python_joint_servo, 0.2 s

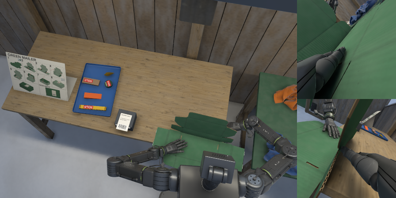R joints 67 55 -96 83 -46 53 108, 486 -197 840, -27 20 -94, 23 96 14, 29, tips 57 78 68, 21 115 87, 4 125 90, -15 120 84, -33 103 72. L joints 25 61 -80 110 3 1 36, 379 127 759, 18 -33 -93, -45 81 -37, 25, tips 47 -87 63, 23 -121 81, 4 -129 85, -15 -122 81, -34 -104 70. Torso joints 755. Base. Camera -121 225 2594, 43 6 -90, 8 -100 -2
right.servo_j([1.170, 0.951, -1.677, 1.450, -0.796, 0.925, 1.889])
right.gripper.move(0.029)
right.move_thumb(0.057, 0.078, 0.068)
right.move_index(0.021, 0.115, 0.087)
right.move_middle(0.004, 0.125, 0.090)
right.move_ring(-0.015, 0.120, 0.084)
right.move_little(-0.033, 0.103, 0.072)
left.servo_j([0.443, 1.066, -1.390, 1.915, 0.046, 0.013, 0.634])
left.gripper.move(0.025)
left.move_thumb(0.047, -0.087, 0.063)
left.move_index(0.023, -0.121, 0.081)
left.move_middle(0.004, -0.129, 0.085)
left.move_ring(-0.015, -0.122, 0.081)
left.move_little(-0.034, -0.104, 0.070)
torso.move(0.755)
base.move(0.000, 0.000, 0.000)

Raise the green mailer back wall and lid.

right.servo_j([1.170, 0.946, -1.676, 1.439, -0.793, 0.931, 1.886])
right.gripper.move(0.071)
right.move_thumb(0.034, 0.003, 0.105)
right.move_index(0.018, 0.093, 0.102)
right.move_middle(0.003, 0.094, 0.105)
right.move_ring(-0.011, 0.101, 0.098)
right.move_little(-0.027, 0.095, 0.081)
left.servo_j([0.454, 1.046, -1.421, 1.902, 0.070, -0.055, 0.658])
left.gripper.move(0.011)
left.move_thumb(0.047, -0.088, 0.063)
left.move_index(0.023, -0.111, 0.091)
left.move_middle(0.001, -0.103, 0.105)
left.move_ring(-0.014, -0.114, 0.088)
left.move_little(-0.034, -0.105, 0.070)
torso.move(0.754)
